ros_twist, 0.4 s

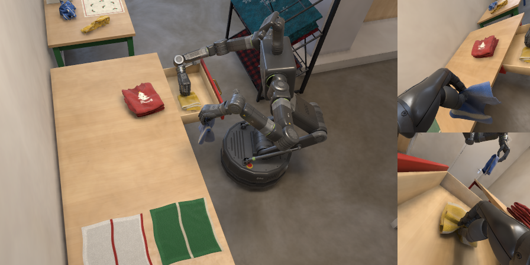R 541 -74 685, -12 38 -92, -28 87 40, 0, tips 13 36 125, 22 50 126, 2 51 126, -13 47 122, -27 49 109. L 445 429 1022, 13 -4 -99, -95 29 -14, 0, tips 14 -44 122, 16 -59 125, 4 -59 126, -12 -53 122, -28 -54 110. Base. Camera 563 1588 2383, -4 -62 -78, -100 0 6

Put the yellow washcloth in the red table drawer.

right_twist: {linear: {x: -0.003, y: 0.007, z: 0.023}, angular: {x: -0.05, y: -0.01, z: 0.00}}
right_gripper: {position: 0.000}
right_thumb: {thumb_x: 0.000, thumb_y: 0.000, thumb_z: 0.000}
right_index: {index_x: -0.001, index_y: -0.004, index_z: -0.001}
right_middle: {middle_x: 0.000, middle_y: 0.000, middle_z: 0.000}
right_ring: {ring_x: 0.000, ring_y: 0.000, ring_z: 0.000}
right_little: {little_x: 0.000, little_y: 0.000, little_z: 0.000}
left_twist: {linear: {x: 0.000, y: 0.000, z: 0.000}, angular: {x: 0.00, y: 0.00, z: 0.00}}
left_gripper: {position: 0.000}
left_thumb: {thumb_x: 0.000, thumb_y: 0.000, thumb_z: 0.000}
left_index: {index_x: 0.000, index_y: 0.000, index_z: 0.000}
left_middle: {middle_x: 0.000, middle_y: 0.000, middle_z: 0.000}
left_ring: {ring_x: 0.000, ring_y: 0.000, ring_z: 0.000}
left_little: {little_x: 0.000, little_y: 0.000, little_z: 0.000}
cmd_vel: {linear: {x: 0.000, y: 0.000}, angular: {z: 0.000}}
